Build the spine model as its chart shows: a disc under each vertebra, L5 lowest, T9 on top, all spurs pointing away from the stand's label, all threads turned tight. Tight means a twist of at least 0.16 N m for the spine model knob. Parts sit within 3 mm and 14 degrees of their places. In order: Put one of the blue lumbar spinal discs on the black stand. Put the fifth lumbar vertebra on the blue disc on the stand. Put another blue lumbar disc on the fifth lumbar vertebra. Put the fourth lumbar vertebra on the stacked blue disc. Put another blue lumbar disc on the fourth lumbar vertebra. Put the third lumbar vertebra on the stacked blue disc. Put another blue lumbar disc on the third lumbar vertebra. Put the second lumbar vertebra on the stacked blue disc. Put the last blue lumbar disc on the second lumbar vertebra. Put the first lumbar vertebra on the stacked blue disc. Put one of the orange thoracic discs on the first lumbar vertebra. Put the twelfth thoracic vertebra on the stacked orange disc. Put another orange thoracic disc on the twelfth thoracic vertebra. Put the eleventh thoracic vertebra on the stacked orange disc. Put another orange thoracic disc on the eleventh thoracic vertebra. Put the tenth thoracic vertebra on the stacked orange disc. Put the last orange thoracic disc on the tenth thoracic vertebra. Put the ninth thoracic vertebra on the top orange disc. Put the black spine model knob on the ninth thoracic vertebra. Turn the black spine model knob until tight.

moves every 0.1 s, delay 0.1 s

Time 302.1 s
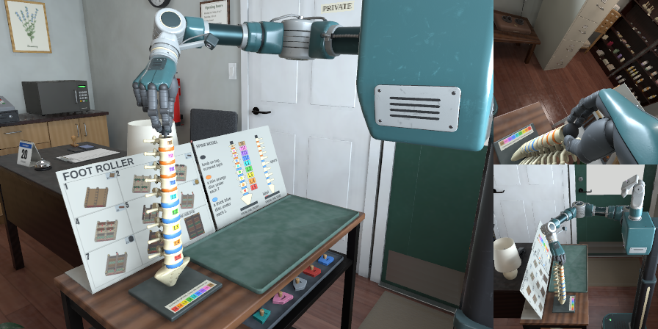C517 R453534433501600501480501402019t516530624i524563626m507565625r490542557l478541551e529488483

R499502500500552501500e530464519
R499501500499548501500e521456507
R499501500499542500500
R499502500500539500500e506451486
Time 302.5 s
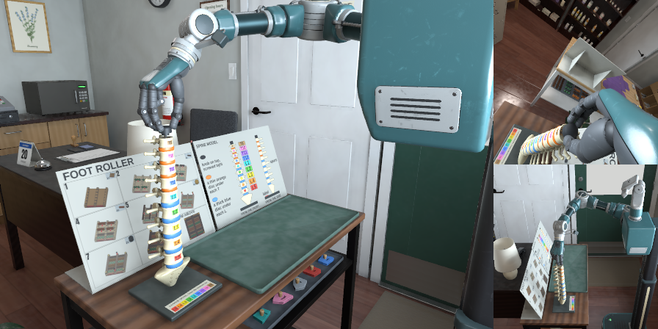C517 R453534433500600500422500437019t517529624i524563626m507564625r490542556l478541551e540475490

R499502500500538500500
R500502500500537501500
R500502501500539500500t498512497m499494498r500501500e493481483
R500502501501544499500e486493483
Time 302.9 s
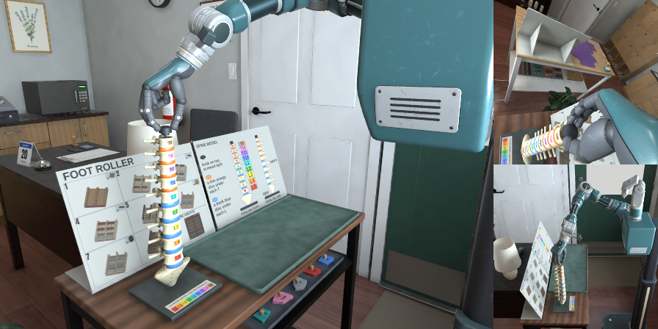C517 R453534432500600500400500491019t516529624i524562626m507564625r490542556l478541551e540455481

R500503501501550499500
R500502500501553500500
R500502500501554500500e473490458
R500502500501554500500e471503463
